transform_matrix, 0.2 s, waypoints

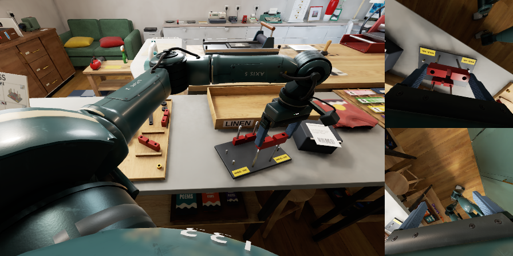R 319 -362 1094, -2 0 -100, -85 -53 1, 110. L 504 95 984, 0 1 -100, -87 50 1, 95. Base. Head 41 42. Camera 92 55 1327, 56 49 -67, 66 -75 0
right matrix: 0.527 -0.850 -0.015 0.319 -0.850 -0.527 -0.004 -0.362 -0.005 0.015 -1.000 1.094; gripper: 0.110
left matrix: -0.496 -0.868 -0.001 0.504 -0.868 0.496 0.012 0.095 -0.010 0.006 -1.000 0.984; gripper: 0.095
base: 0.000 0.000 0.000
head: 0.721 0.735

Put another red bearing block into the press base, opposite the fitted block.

right matrix: 0.527 -0.850 -0.015 0.319 -0.850 -0.527 -0.004 -0.362 -0.004 0.015 -1.000 1.093
left matrix: -0.496 -0.868 0.005 0.505 -0.868 0.496 0.016 0.095 -0.016 0.004 -1.000 0.972; gripper: 0.089
